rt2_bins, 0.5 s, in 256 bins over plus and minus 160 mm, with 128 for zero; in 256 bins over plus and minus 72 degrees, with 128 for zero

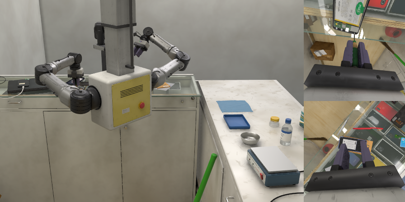R 400 -462 242, 0 71 -71, 99 8 8, 28. L 552 -65 83, 0 0 -100, -73 -69 0, 11. Base. Camera -1476 1177 866, 67 -64 -36, -69 -72 -1

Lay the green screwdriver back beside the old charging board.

0 128 128 128 128 128 128 179 128 128 128 128 128 232 255 128 128 128
